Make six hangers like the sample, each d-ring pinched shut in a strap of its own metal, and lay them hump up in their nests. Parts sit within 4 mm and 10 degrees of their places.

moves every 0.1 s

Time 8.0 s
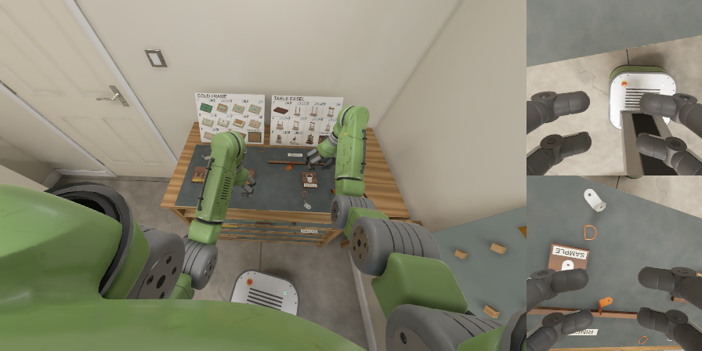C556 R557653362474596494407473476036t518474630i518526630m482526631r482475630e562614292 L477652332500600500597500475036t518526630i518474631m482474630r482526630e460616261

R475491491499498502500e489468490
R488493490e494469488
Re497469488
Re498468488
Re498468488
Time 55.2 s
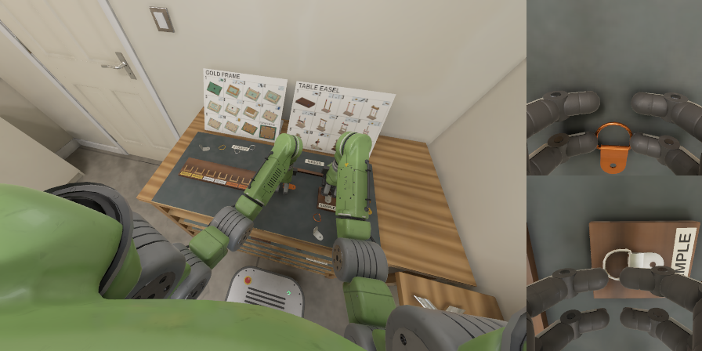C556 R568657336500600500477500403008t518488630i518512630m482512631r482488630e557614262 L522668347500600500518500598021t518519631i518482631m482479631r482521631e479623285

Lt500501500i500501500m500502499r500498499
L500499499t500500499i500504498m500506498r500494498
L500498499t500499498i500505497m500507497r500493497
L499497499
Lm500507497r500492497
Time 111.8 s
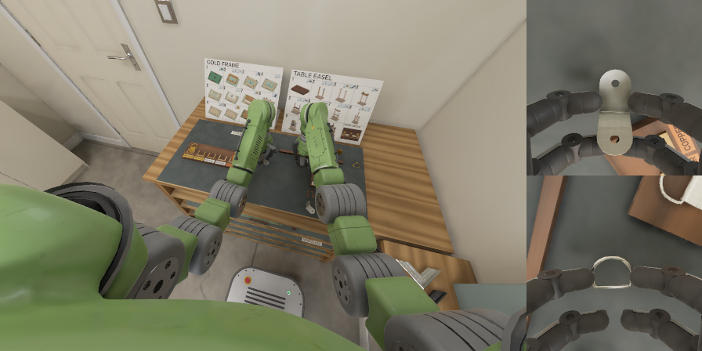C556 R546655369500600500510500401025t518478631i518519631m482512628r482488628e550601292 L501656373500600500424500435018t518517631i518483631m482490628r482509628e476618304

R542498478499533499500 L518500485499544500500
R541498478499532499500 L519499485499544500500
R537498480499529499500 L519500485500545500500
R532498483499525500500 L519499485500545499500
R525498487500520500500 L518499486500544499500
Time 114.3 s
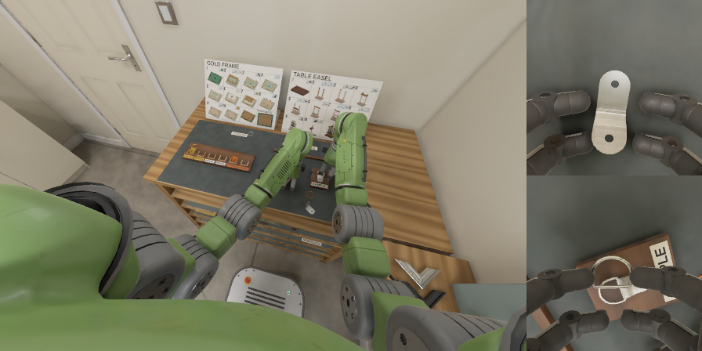C556 R571655357500600499446500416025t518478631i518519631m482512628r482488628e560609282 L531668352500600500525500597036t518526631i518474631m482476630r482524630e485616290

R498499498 L499498499
R490500498500498500500 L495493500m500499500
R480500497500495500500 L490487502
R469501496500493500500 L480481504
R461501495501492500500 L470478507t500496499i500503500m500503500r500498500
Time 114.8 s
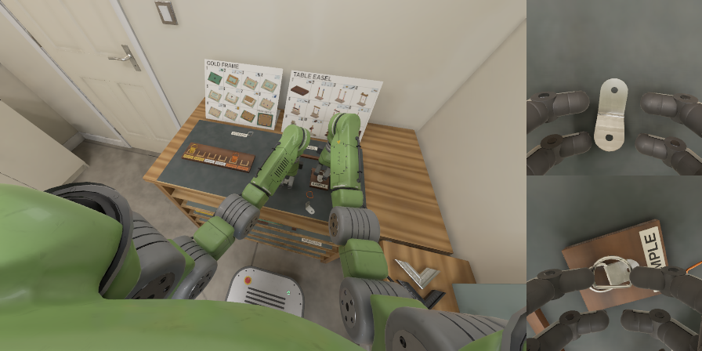C556 R564656356500600499450499413025t518478631i518519631m482512628r482488628e557610281 L527664353500600500525500597037t518526631i518474631m482474631r482525630e483615290

R453502494500490500500 L459483509t500490499i500508500m500508500r500492500
R448501494500488500500 L451489512t500488500i500512500m500512500r500488500
R449502494500488500500 L451494512t500491500i500512500m500511500r500489500
R454502495500490500500 L456496511t500494500i500505500m500505500r500495500
R462502495500492500500 L465497508t500501500i500504500m500504500r500497500
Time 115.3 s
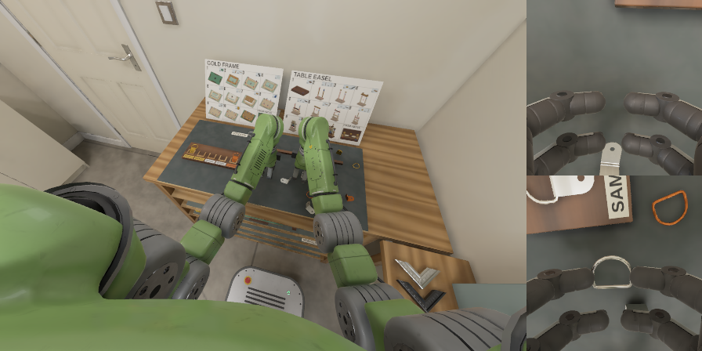C556 R540657353501600500468500405025t518478631i518519631m482512628r482488628e547612279 L505658359500600500525500597011t518513631i518486631m482486631r482514630e474613290

R469501495500493501500 L474498506t500501500m500502500r500498500
R476501496500494501500 L486498503t500503500m500501500r500499500
R483501497500496501500 L495499500t500498499i500505498m500504498r500496498
R491500498 Lt500498500i500501500m500501500r500499500
Lt500498499i500502499m500503499r500498499
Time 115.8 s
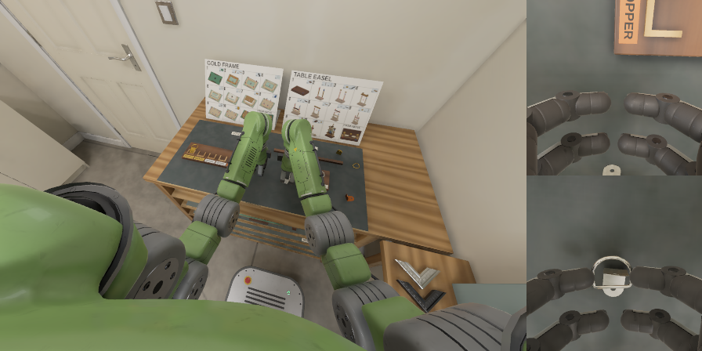C556 R528658352501600499476500403025t518478631i518519631m482512628r482488628e543612278 L497658361500600500525500597008t518513630i518490630m482490630r482511629e471613290

Lt500498501i500498501m500499501r500501501
hold
Lm500498501
hold
R500500499500503500500
R500502498500509500500
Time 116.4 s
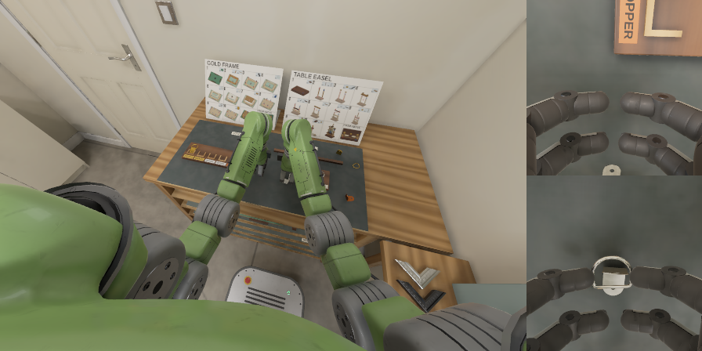C556 R528658352500600499473499404025t518478631i518519631m482512628r482488628e543612278 L497658361500600500525500597007t518511631i518488631m482488631r482511630e471613290

R500505497500511500500
R500509497
R499511499
R498512499
R499512500
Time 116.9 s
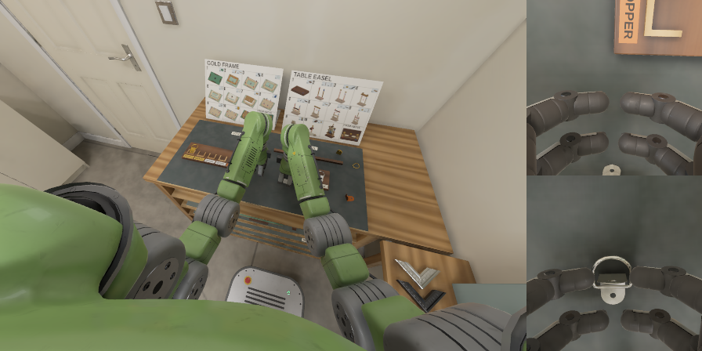C556 R528663352500600499465499406025t518478631i518519631m482512628r482488628e543615278 L497658361500600500525500597007t518511631i518488631m482488631r482511630e471613290

R499512499
R499509500
R499507499
R500504499t500502499i500496498
R501503499t500499500i500499500
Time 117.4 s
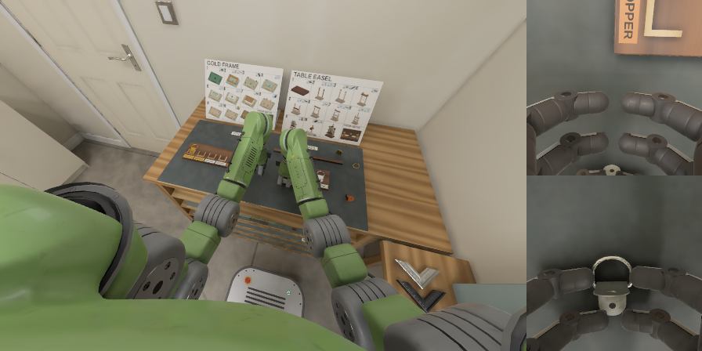C556 R527668352500600499465499406025t518478631i518519631m482512628r482488628e542617278 L497658361500600500525500597007t518511631i518488631m482488631r482511630e471613290

R501501499i500501500m500501500r500499500
Rt500498500i500502500m500502500r500498500
Rt500497500i500503500m500503500r500497500
Rt500494499i500507499m500511501r500489501
Rt500496500m500512502r500488502
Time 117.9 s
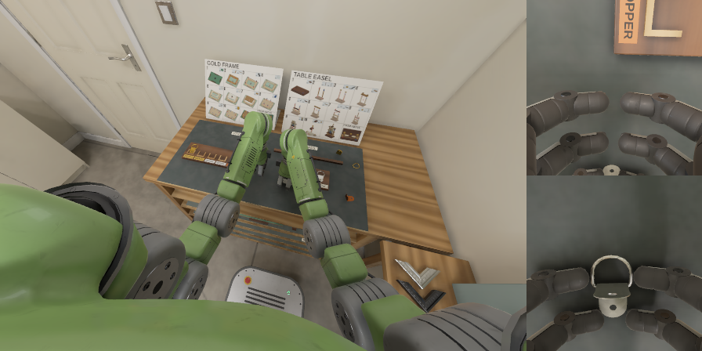C556 R527668352500600499465499406035t518473631i518524631m482519629r482481629e542617278 L497658361500600500525500597007t518511631i518488631m482488631r482511630e471613290

Rt500498500m500510502r500490502
hold
hold
hold
Rm500501500r500499500
Rt500501499
hold
Rt500501500
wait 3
R500498499
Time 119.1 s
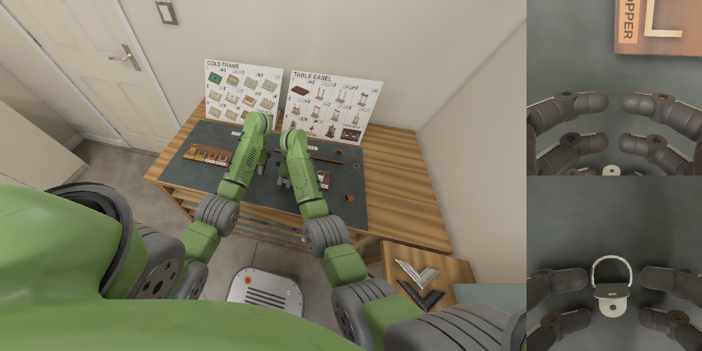C556 R527668352500600499465499406037t518473631i518527631m482527630r482473631e543617277 L497658361500600500525500597007t518511631i518488631m482488631r482511630e471613290

R500496499
R502493498501500501500 L505500498500501500500
R506489497502500503500 L513503496501502501500
R514489494504500510500 L523505493501503502500
R524493491507501520500 L531507491501505503500
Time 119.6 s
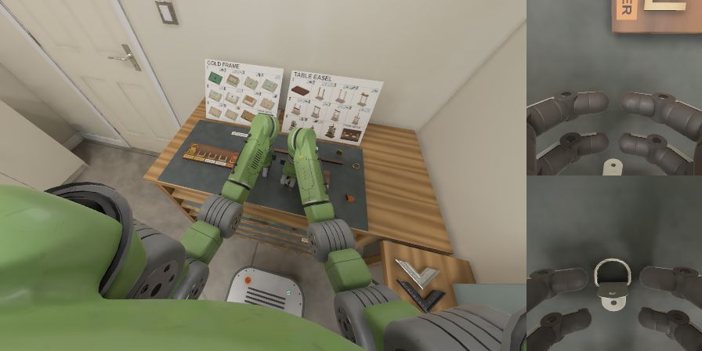C556 R531664351491600503465500406037t518473631i518527631m482527630r482473631e546618275 L504660359498600500528500596007t518511631i518488631m482488631r482511630e474613290

R529498488509501524500 L535507491501505503500
R526499490508501521500 L533507491501505503500
R517499493506500514500 L527506492501504502500
L519505494501503501500
L511503497
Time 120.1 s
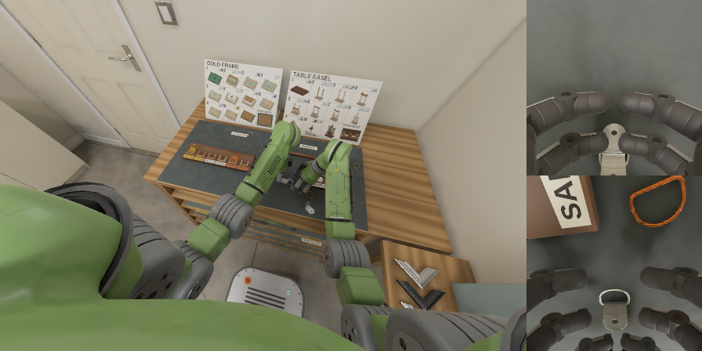C556 R539664348465593514464501407037t518473631i518527631m482527630r482473631e555626265 L517663356493600502535500594007t518511631i518488631m482488631r482511630e480614290

R498500500500500500500 L504501498500501500500
R499500499
hold
hold
Rt500505500i500495500m500495500r500505500 L504503498
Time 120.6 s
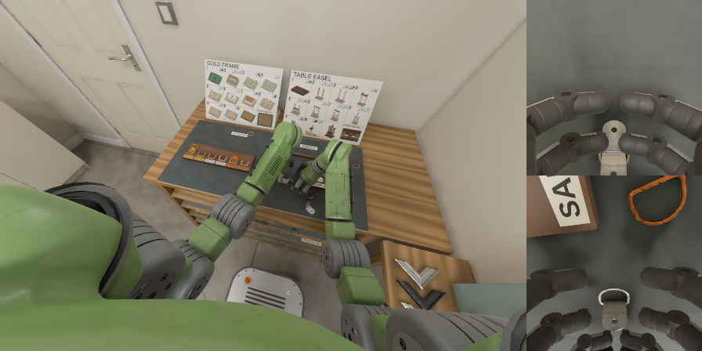C556 R539664348465593514464500407037t518474631i518527631m482527630r482473631e555626265 L518663356493600502536500593007t518511631i518488631m482488631r482511630e481614290

R499500500500499500500 L508507496501499500500
R498501500i500495500m500495500r500505500 L510508495
R498502500t500502500i500495500m500495500r500505500 L508507496
R498502499t500502500i500495500m500495500r500505500 L505506497
R498501500t500502500i500495500m500495500r500505500 L503507497
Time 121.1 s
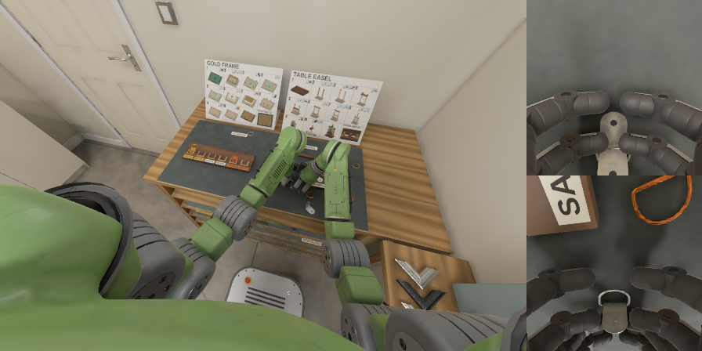C556 R538665348465593513465500406024t518479631i518519631m482519630r482481631e555626265 L522667354493600503535500594007t518511631i518488631m482488631r482511630e483616290

R498501500t500503500i500495500m500495500r500505500 L501507497
R498501500t500504500i500495500m500495500r500505500 L500507497
Rt500504500i500495500m500495500r500505500 L498508496
R498500500t500504500i500495500m500495500r500505500 L498510496r500501501
R495500501t500504500i500496500m500496500r500504500 L498510496
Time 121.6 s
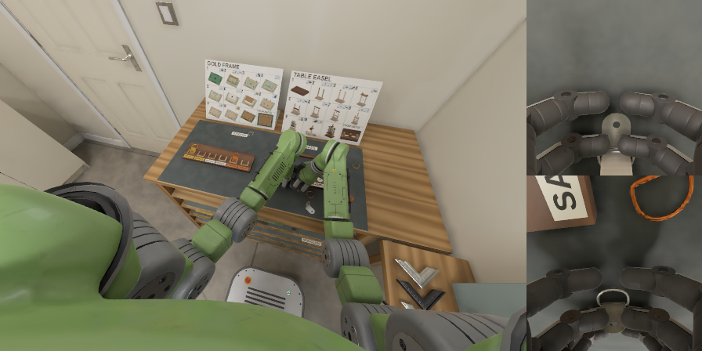C556 R537665349465593513465500406011t518485631i518512631m482512630r482488631e555627266 L523669354494600504535498594007t518511631i518488631m482490628r482511628e483618289

R493500502t500504500i500497500m500497500r500503500 Lm500498503r500502503
R491499504t500504500 L499509497m500497504
R490498504t500500499i500499499 L500509497r500502504
R487497504t500502498i500495498m500495498r500505498 Lm500496505
R486497504t500504497i500492496m500491496r500508496 L501509496m500495506r500503505
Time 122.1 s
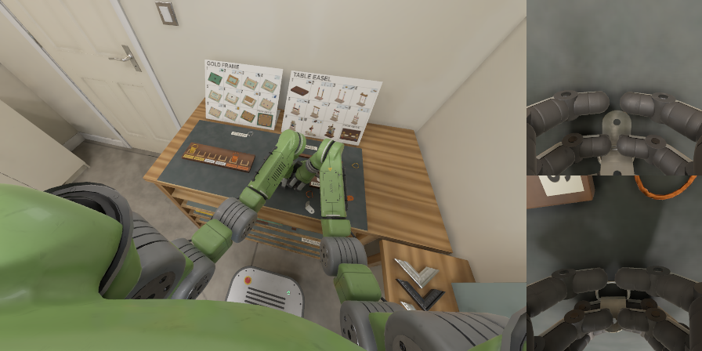C556 R534665351465593513465500406003t518489630i518507629m482509630r482492630e553626268 L522669355495600504535498594007t518511631i518488631m482491628r482510628e482618290

R486497504t500506497i500491495m500490495r500510495 L502509495m500494506r500504506
R488497505i500494497r500507496
R490497504t500500502i500505503m500503502r500495503 Lm500493507r500505506
R493497503t500499502m500503503r500494504 L503509494r500506506
R499497499m500505504r500492505 L501506496m500492507
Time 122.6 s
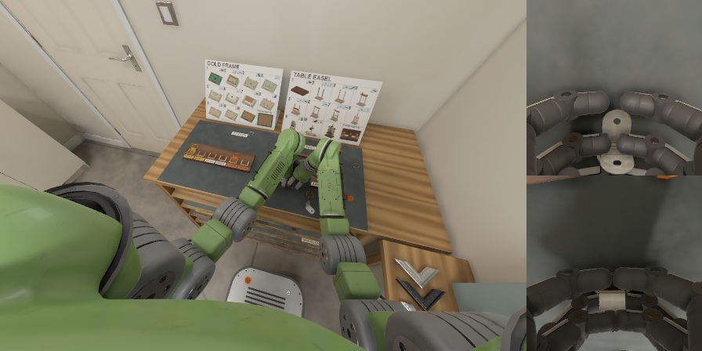C556 R532665351465593514465501406001t518491630i518508630m482507629r482494628e553626268 L522669355496600503535498594007t518511631i518488631m482490629r482510630e482618290

R506496497 L498503498499500502500r500507506
R509492497m500504503 L495499500m500491506r500507505
R508489497499500498500t500497500i500503500m500504501r500495501 L493494502
R502487498497500494500m500501499r500499499 L489490503
R495486500495500489500r500501498 L485486504500500500500m500497501r500501500
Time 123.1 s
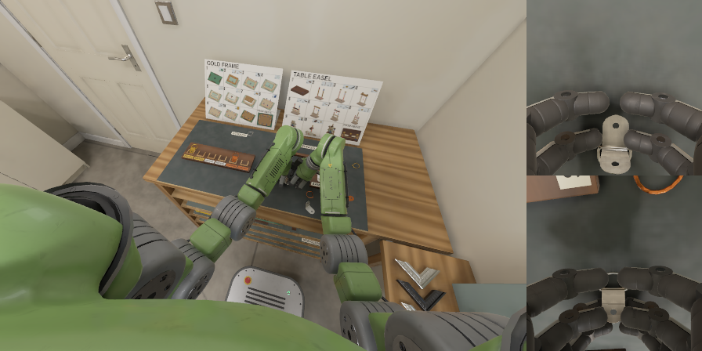C556 R534660350469595511465500406007t518488630i518511630m482512631r482486632e553624268 L519666355494600502535500594007t518511631i518488631m482482635r482516635e481616290

R490487502495500486500 L476482508499500498500m500504497r500497497
R488491503496500487500 L468482511499500497500m500506496r500496496
R492495502497500492500 L463486512499500497500m500505496
R497498500 L464490512499500498500
L470493511499500498500
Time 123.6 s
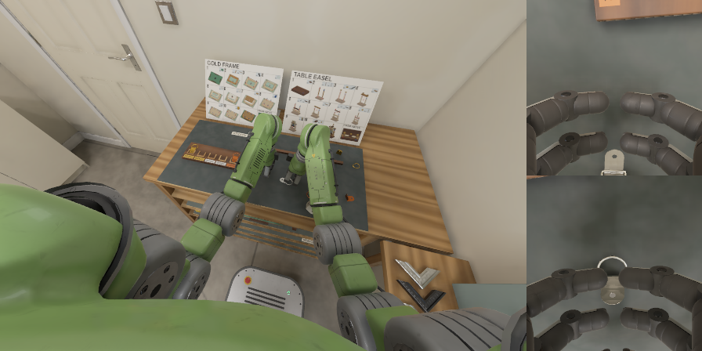C556 R532658351484599506465500406007t518488630i518511631m482512631r482488631e549618273 L503659361499600501535500594007t518511631i518488631m482488631r482513631e475613291

L477495508
L486497504
hold
hold
hold
hold
